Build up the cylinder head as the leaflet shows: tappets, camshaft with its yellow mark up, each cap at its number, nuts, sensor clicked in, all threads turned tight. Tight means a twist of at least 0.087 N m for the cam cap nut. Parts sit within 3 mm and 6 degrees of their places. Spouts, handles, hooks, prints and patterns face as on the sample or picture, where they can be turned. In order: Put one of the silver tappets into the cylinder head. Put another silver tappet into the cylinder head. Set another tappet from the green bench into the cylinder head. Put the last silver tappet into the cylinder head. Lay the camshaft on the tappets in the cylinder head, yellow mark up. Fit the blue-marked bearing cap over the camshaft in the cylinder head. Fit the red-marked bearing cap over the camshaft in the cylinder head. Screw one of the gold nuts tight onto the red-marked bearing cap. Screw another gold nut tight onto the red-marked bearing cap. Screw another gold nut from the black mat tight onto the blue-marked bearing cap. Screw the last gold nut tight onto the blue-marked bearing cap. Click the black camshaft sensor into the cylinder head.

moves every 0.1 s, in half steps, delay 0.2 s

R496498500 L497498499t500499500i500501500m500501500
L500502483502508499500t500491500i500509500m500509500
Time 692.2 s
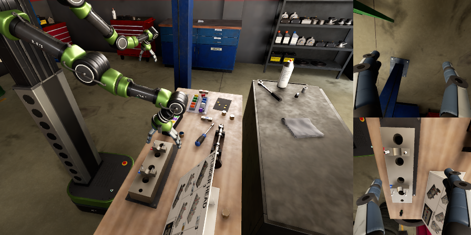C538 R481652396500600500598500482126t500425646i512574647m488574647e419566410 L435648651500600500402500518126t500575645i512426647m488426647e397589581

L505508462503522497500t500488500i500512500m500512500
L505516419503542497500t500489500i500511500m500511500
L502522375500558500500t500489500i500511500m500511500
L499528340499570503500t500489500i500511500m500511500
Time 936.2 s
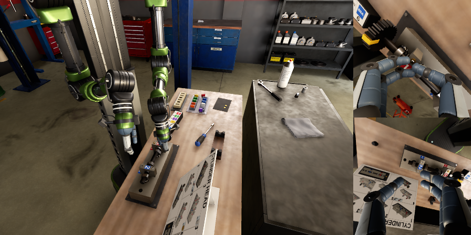C538 R454622364500600500488500599035t500473646i512525647m488525647e392598434 L478668409489596524542526413003t500511629i512485632m488497627e476598497

L507496497500372500500t500503501m500493503
L507498497499364498500
L508498499499362498500
L506498500499360498500
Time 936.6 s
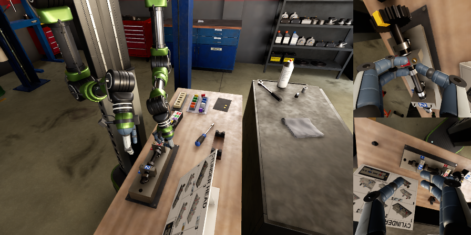C538 R454622364500600500488500599035t500473646i512525647m488525647e392598434 L478667408476596513585527456013t500516629i512484631m488486630e476597495

L507498502499360498500
L508500503499360498500
L508500505501360497500
L507500506501360497500
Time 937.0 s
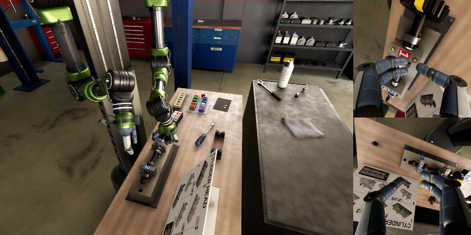C538 R454622364500600500488500599035t500473646i512525647m488525647e392598434 L479667408474596495595527518014t500516630i512485631m488486630e476597493

L505498509502360499500
L504498509502362499500
L504498509502362499500
L502498510502362499500
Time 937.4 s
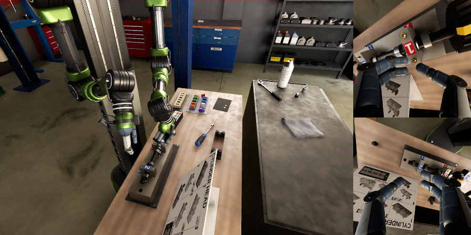C538 R454622364500600500488500599035t500473646i512525647m488525647e392598434 L480667408487596477548527584014t500516630i512485631m488485630e476597492

L500498511502360499500
L498500511500360500500
L497500510500360500500
L495500510501360502500
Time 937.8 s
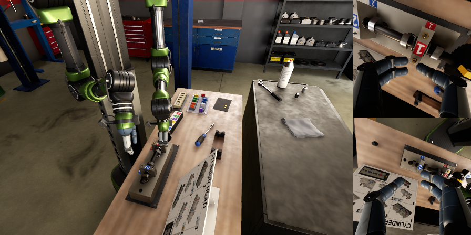C538 R454622364500600500488500599035t500473646i512525647m488525647e392598434 L480667409506596474477526594014t500516630i512485631m488485630e476597492

L495498508501360502500
L493498509501360504500
L492498507504360509500
L491498505505360518500
